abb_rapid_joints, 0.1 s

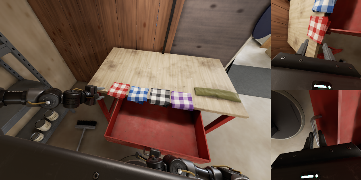R joints 15 22 -85 122 -22 -101 19, 229 -68 728, 36 -1 -93, 93 -2 36, 18. L joints 68 71 -107 129 -1 -40 5, 498 306 920, 73 -29 -62, -64 2 -77, 50. Torso joints 767. Base. Camera 126 14 1457, 63 12 -77, 18 -98 0
T_ROB_R: MoveAbsJ [14.8,21.8,-84.9,121.9,-22.2,-101.3,18.5], vmax, fine, tool0;
T_ROB_R: g_MoveTo 17.8;
T_ROB_L: MoveAbsJ [68.2,71.0,-107.0,128.8,-0.7,-40.0,5.2], vmax, fine, tool0;
T_ROB_L: g_MoveTo 49.5;
Set_torso [766.6];
Set_base [0.0,0.0,0.0];

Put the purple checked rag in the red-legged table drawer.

T_ROB_R: MoveAbsJ [18.8,22.0,-91.4,122.2,-13.6,-101.3,16.0], vmax, fine, tool0;
T_ROB_R: g_MoveTo 23.8;
